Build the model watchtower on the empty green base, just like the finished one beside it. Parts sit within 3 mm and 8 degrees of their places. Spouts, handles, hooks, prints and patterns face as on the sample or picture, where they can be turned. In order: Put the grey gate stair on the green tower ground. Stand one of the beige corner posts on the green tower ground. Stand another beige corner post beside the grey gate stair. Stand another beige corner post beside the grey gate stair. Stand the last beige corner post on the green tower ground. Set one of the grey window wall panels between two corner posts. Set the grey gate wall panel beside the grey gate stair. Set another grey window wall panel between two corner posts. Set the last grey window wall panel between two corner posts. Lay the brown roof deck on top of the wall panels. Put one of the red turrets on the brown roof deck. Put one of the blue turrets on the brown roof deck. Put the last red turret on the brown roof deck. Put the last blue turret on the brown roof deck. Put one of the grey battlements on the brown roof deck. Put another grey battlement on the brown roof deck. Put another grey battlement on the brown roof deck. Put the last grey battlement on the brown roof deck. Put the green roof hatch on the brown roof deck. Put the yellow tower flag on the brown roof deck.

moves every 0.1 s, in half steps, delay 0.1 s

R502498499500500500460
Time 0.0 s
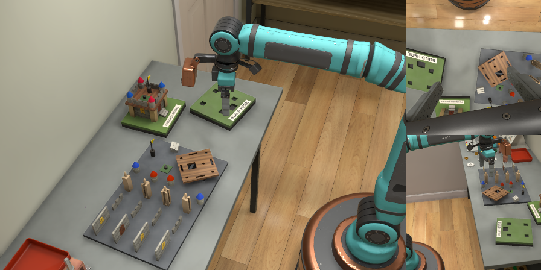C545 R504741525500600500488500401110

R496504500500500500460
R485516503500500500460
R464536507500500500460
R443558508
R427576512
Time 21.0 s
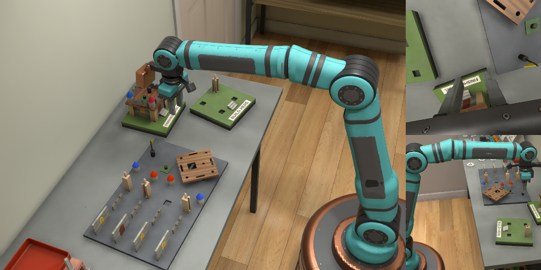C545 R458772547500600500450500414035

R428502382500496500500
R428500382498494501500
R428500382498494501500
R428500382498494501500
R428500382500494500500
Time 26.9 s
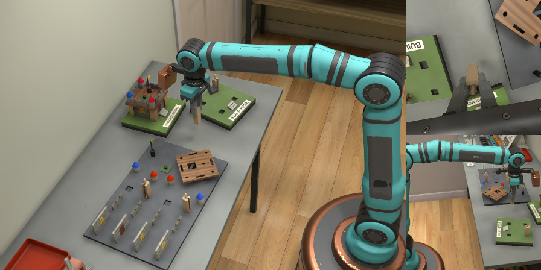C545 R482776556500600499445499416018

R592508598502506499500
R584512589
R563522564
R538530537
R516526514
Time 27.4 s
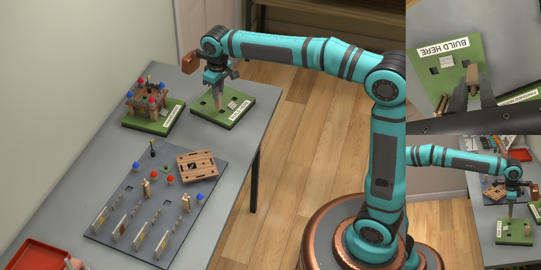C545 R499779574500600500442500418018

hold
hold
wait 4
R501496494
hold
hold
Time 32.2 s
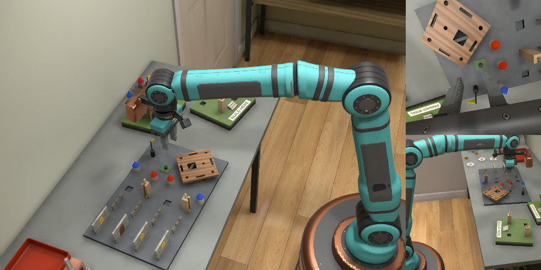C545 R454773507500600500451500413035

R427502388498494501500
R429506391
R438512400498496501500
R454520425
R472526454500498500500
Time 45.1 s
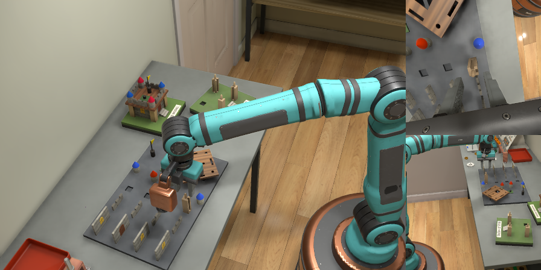C545 R470778467500600500590500456035

hold
hold
R502498503
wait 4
R504510502
R504524502
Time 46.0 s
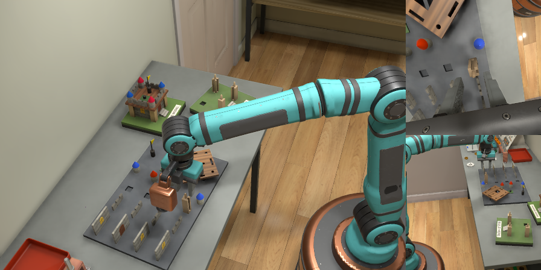C545 R470778468500600500590500456035

R504544502
R503556501
R503556501
R503544501
R503524501
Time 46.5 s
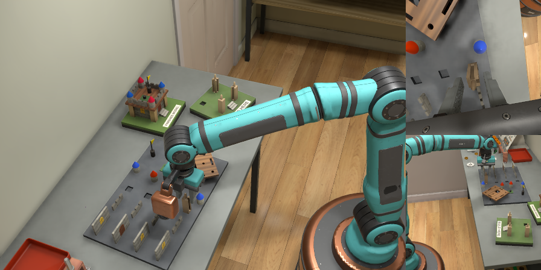C545 R470789468500600500590500456035

hold
hold
R501498502500500500465
hold
hold
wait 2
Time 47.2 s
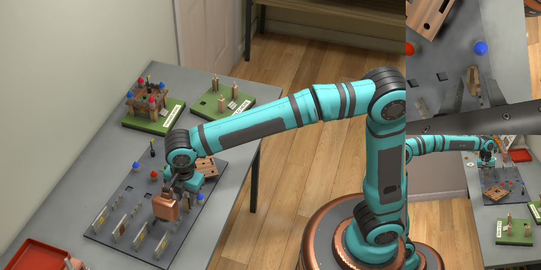C545 R470790468500600500590500456019

hold
R502496499
R502484499
R503468501
R502440506
R504420517
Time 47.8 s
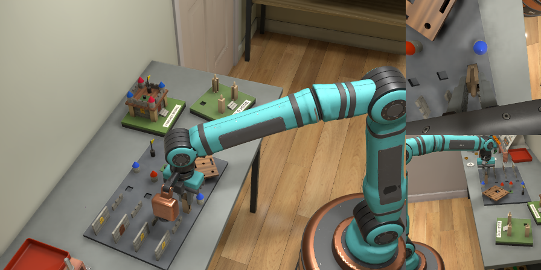C545 R470788468500600500590500456018

R507412548500502500500
R510418582
R513442616500504500500
R515470633500506500500
R516492642
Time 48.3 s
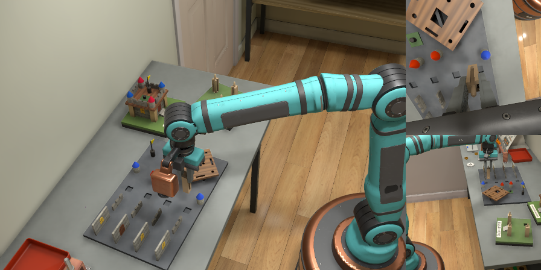C545 R472773481500600499589500455018

R518502646502506499500
R518506646503506501500
R518506646503506501500
R518506646503506501500
R518506646502506499500
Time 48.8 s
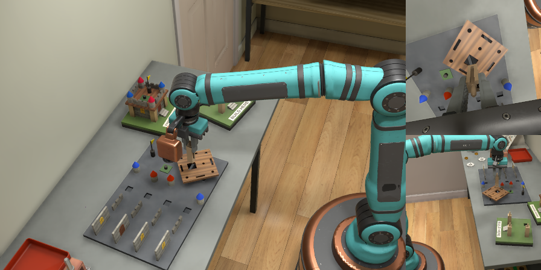C545 R475773511500600499587500451018

R516506647502506499500
R516506647500506500500
R516506647500506500500
R517506644503506501500
R517504644503506501500
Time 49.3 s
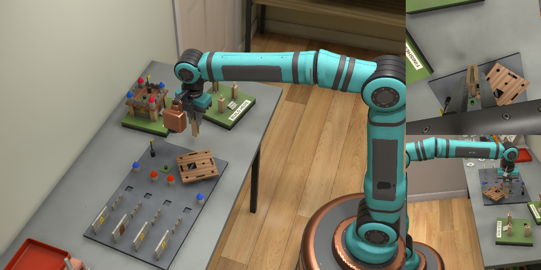C545 R478775542500600498585499447018

R517506644503506501500
R516506647502506499500
R517506644502506499500
R515510638502506499500
R515514626
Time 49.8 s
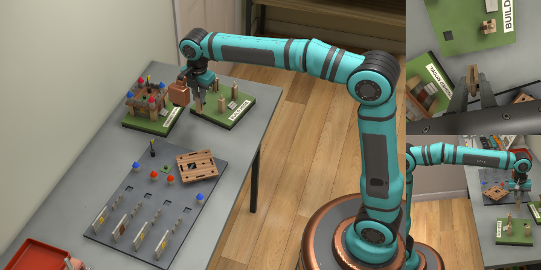C545 R481776572500600499583499444018

R512524592
R508530557
R505524523
R502512506
hold
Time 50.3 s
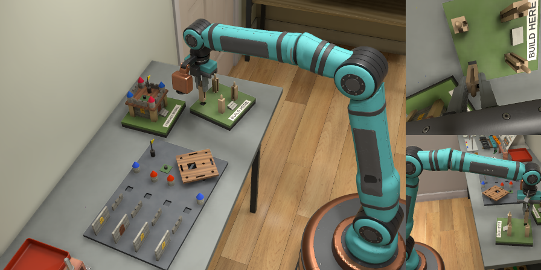C545 R483781588500600499582499443018

hold
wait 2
R501496494
R500496493
hold
hold
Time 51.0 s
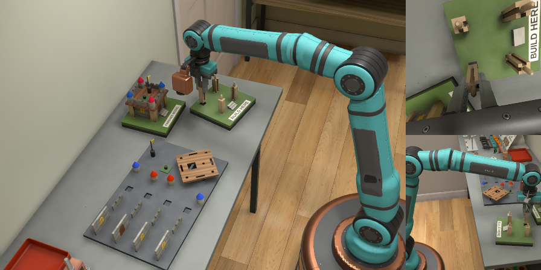C545 R482782587500600500582500443018

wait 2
R503506501
R503516501
R503520501
R503520501
R502522499
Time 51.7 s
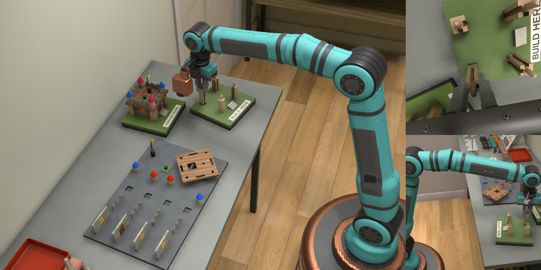C545 R483784588500600499582499443018

R502526499
R502522496
hold
R502508499
hold
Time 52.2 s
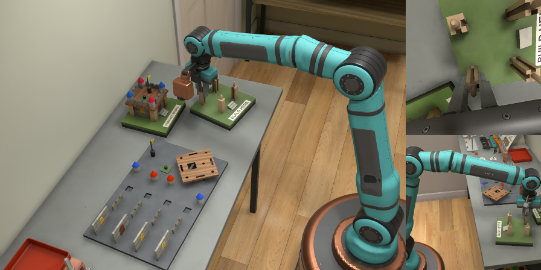C545 R483788588500600500582500443018

R502508499
hold
R502506499
R502500499
R502498499500502500511
hold
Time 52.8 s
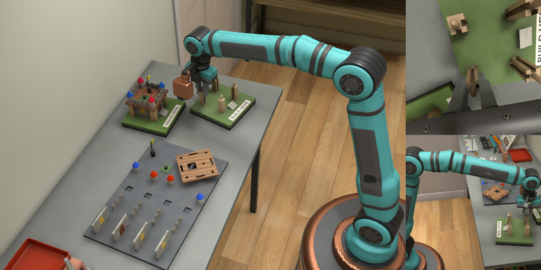C545 R483788588500600499582499442029

hold
hold
R502488496
R502476496
R501454497
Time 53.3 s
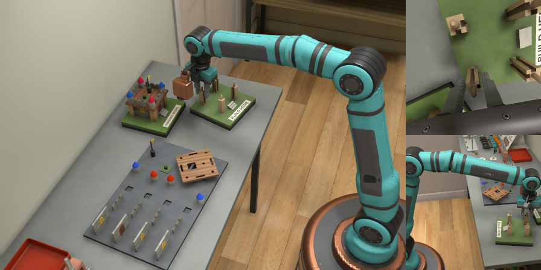C545 R483787588500600499581499442029

R501432497
R490422480500498500500
R474426448
R455446415
R439472392500496500500
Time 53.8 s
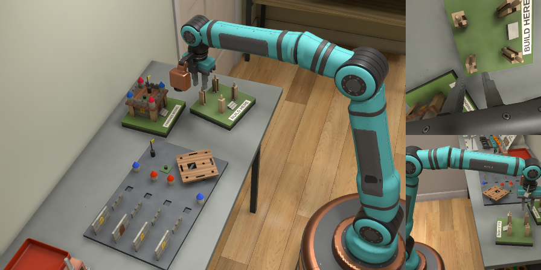C545 R479773581500600499582499443029

R435492380500496500493
R431504375500494500500
R431508375
R431508375498494501500
R431508375
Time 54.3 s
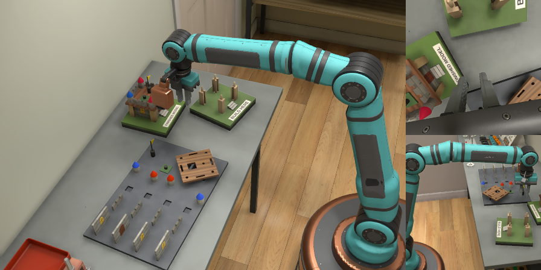C545 R465774557501600500584499445022

R431508375498494501500
R431508375
R430508376500494500500
R430508376
R431508375501494502500
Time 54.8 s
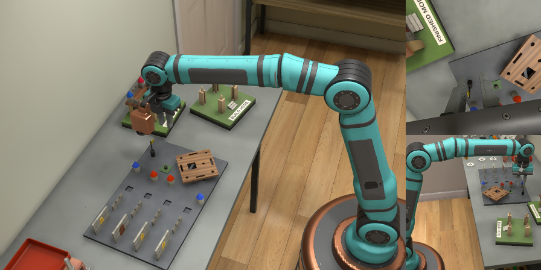C545 R450776531501600500586499448022

R431508375
R431508375498494501500
R431508375498494501500
R430508376
R431508378498496501500
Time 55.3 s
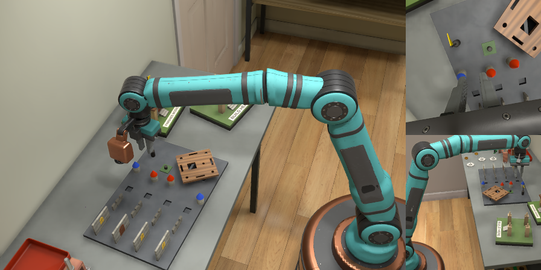C545 R436778508501600500587499451022

R431508378498496501500
R431508378498494501500
R432508377
R432508377500494500500
R432508377
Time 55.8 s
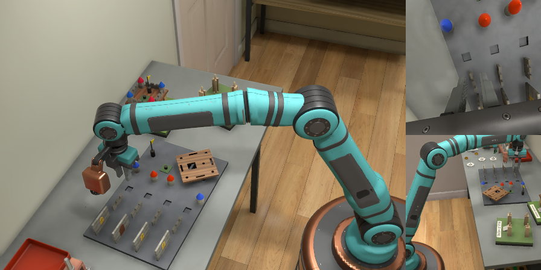C545 R420780479500600500589500454022

R433510381498494501500
R436514387
R446520406498496501500
R462528434
R480526465
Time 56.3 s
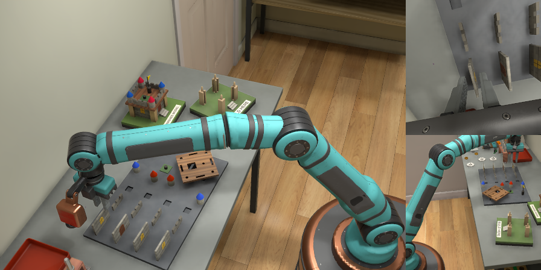C545 R407784457501600500590499457022

hold
R501502497
hold
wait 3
R502496503
R503496505
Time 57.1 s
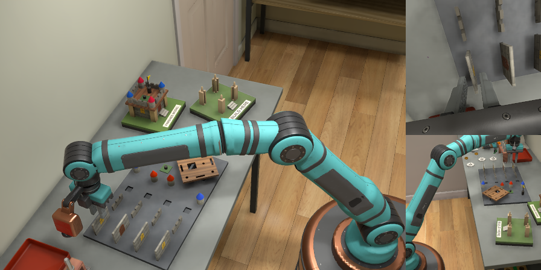C545 R406786455500600500590499457022

hold
hold
hold
R501512502
R499526503
R499538503
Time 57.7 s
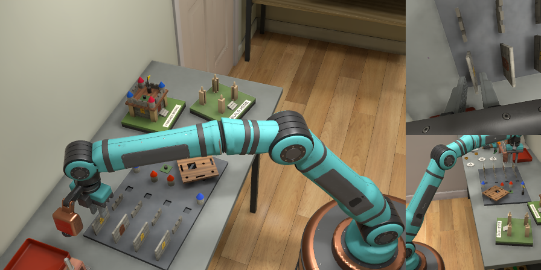C545 R406787456500600500590500457022

R501536502
R503524501
hold
hold
R501498502500500500478
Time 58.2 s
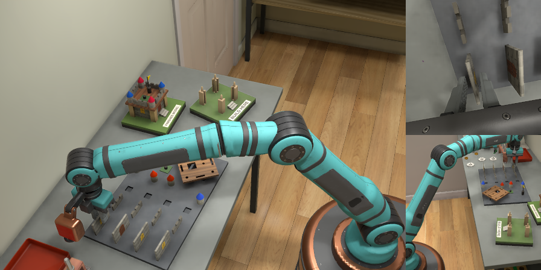C545 R406793456500600500590500457022

hold
hold
hold
R504494502
R504484502
R505468504
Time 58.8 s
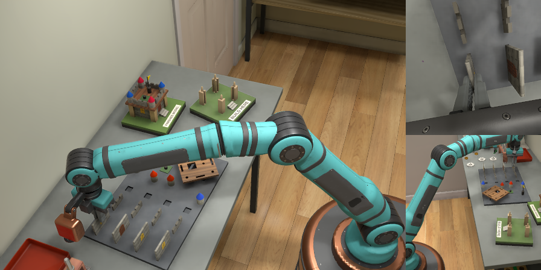C545 R406793456500600500590499457006

R508446512
R515430524
R532424553501502502500
R549430580
R563444605500504500500
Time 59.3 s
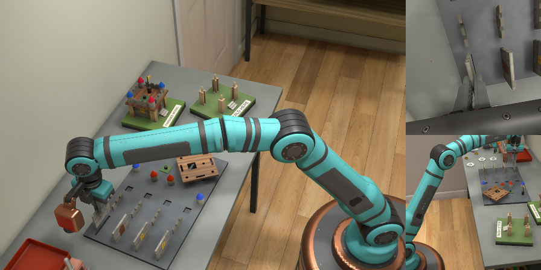C545 R409782461500600500590500457006

R568458616500504500500
R572470618500504500500
R573476620500504500500
R574476621500504500500
R574478621500506500500
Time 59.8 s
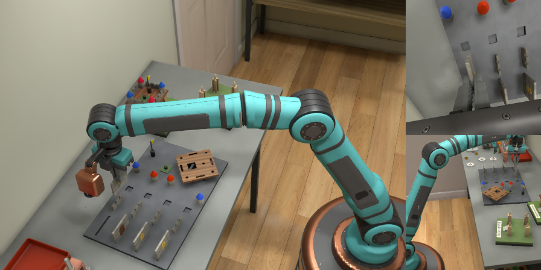C545 R423775484500600499589500454006

R573478620
R573478620502506499500
R571478621
R571478621502504499500
R573480620500504500500
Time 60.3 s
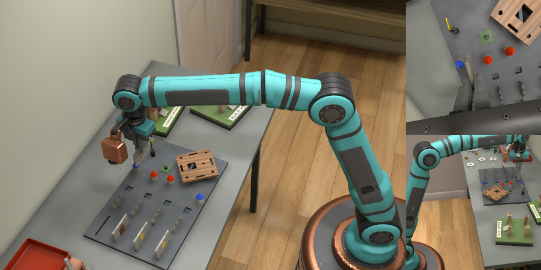C545 R438771510500600500587500451006

R572478618500504500500
R572478618500506500500
R572478618
R573478620502504499500
R574480619502504499500
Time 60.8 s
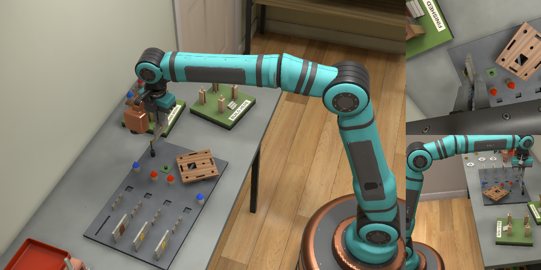C545 R452767535500600499586500449006

R572478618
R572478618502506499500
R572478618
R573478617500506500500
R573478617
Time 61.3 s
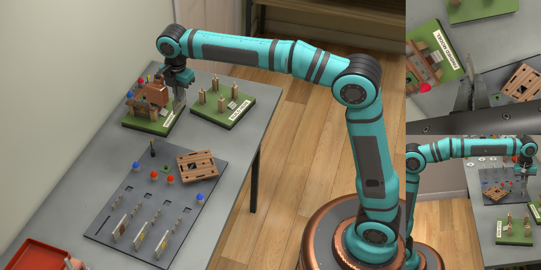C545 R467763560500600499584499446006

R572480618501504502500
R572482618503504501500
R571486616502506499500
R569498610
R561514598502504499500
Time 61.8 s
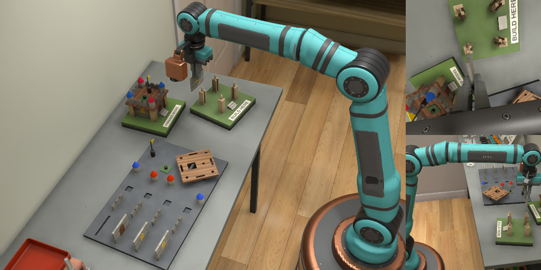C545 R480760582499600499582500443006

R545528569
R526534540
R511526514
hold
hold
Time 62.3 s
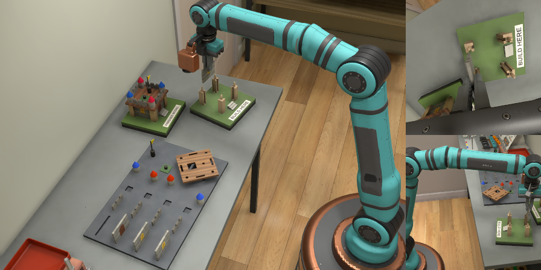C545 R489766597500600500582500442006

hold
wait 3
R500496496
hold
R501496494
hold
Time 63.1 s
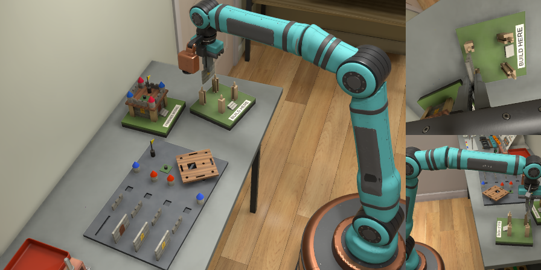C545 R489766596500600500581500442006

hold
R501506497
R502516499
R502526499
R503530498
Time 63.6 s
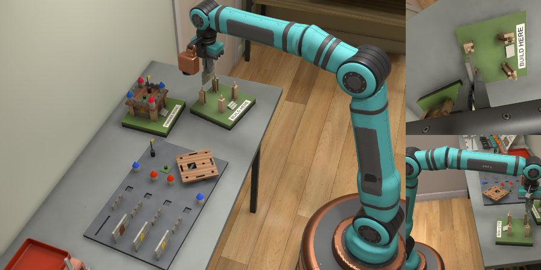C545 R489769596500600500581500442006

R502526496
R501520497
R501520497
R502526499
R503536498
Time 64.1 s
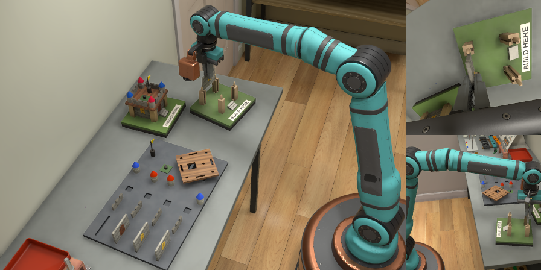C545 R489775596500600500581500442006

R502544499
R503550498
R501552497
R501546497
R501538497
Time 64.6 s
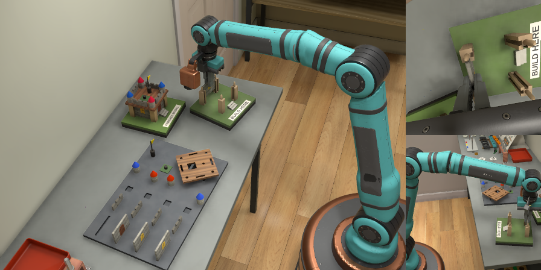C545 R489785596500600500581500442006

R502522499
hold
hold
R502500499
R502498499500500500511
hold
